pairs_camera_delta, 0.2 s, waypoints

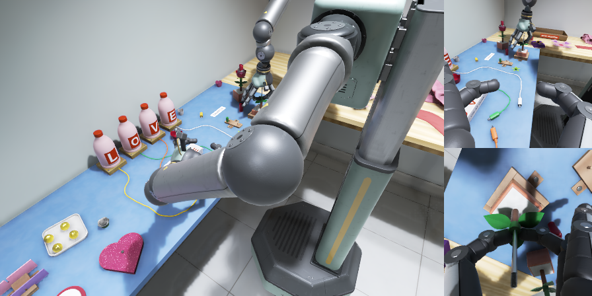R 181 -226 1204, 3 70 72, -99 13 -9, 7, tips 0 -16 129, 23 84 143, 0 8 131, -23 77 145. L -53 -18 788, 40 -50 77, 92 23 -33, 46, tips 0 33 129, 23 -96 135, 0 -31 131, -23 -103 129. Base. Camera 1492, -4 -76 -65

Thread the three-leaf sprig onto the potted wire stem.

R: position x=+0 y=+1 z=+1 rotation rx=+0.0 ry=-0.1 rz=+0.1 grip=-7 thumb thumb_x=+0 thumb_y=+4 thumb_z=-3 index index_x=+0 index_y=+6 index_z=-4 middle middle_x=+0 middle_y=-9 middle_z=-5 ring ring_x=+0 ring_y=+0 ring_z=+0 | L: position x=+0 y=+0 z=+0 grip=+1 thumb thumb_x=+0 thumb_y=+0 thumb_z=+0 index index_x=+0 index_y=-4 index_z=-4 middle middle_x=+0 middle_y=+0 middle_z=+0 ring ring_x=+0 ring_y=+0 ring_z=+0 | base forward=+0 left=+0 turn_left=+0.0
